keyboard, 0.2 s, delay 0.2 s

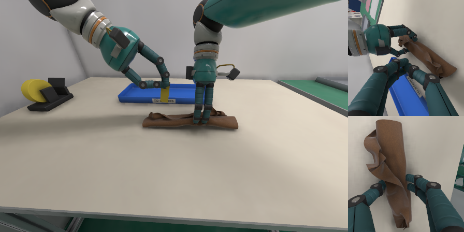R 73 188 267, -3 94 -33, -9 -33 -94, 40, tips 0 -50 145, 12 7 147, -12 9 148. L -31 100 304, 74 67 11, -58 70 -42, 0, tips 0 4 146, 12 -3 147, -12 -5 148. Base. Head 26 34. Camera 222, 0 56 83, 100 0 0

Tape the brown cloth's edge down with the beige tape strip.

R> x15
